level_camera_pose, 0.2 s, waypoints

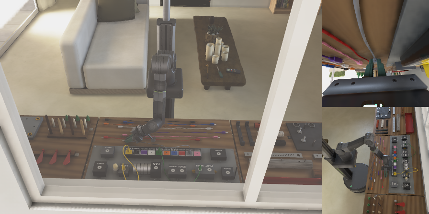R -204 1403 1415, -76 65 9, -12 0 -99, 11. Base. Camera 1422, 0 63 78, 100 0 0
R449851604424565509488500401011 B500500500

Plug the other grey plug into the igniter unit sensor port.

R450843603429569509487500401000
